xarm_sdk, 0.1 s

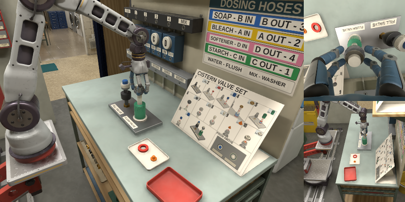R 778 -56 190, 0 0 -100, 13 99 0, 49, tips 19 -32 146, 18 32 146, -18 33 146, -18 -32 146. Camera 350 -830 621, 47 73 -49, 84 -54 0
arm.set_servo_cartesian([777.6, -55.5, 189.8, -179.8, -0.1, 172.8])
arm.set_gripper_position(328)
arm.move_thumb(18.9, -32.4, 146.4)
arm.move_index(18.4, 32.2, 146.0)
arm.move_middle(-18.4, 32.5, 146.5)
arm.move_ring(-18.4, -32.0, 146.3)

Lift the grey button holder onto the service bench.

arm.set_servo_cartesian([777.2, -55.2, 189.6, -179.8, -0.1, 140.7])
arm.move_thumb(18.9, -32.2, 146.4)
arm.move_index(18.4, 32.1, 146.0)
arm.move_middle(-18.4, 33.0, 146.5)
arm.move_ring(-18.4, -32.3, 146.2)
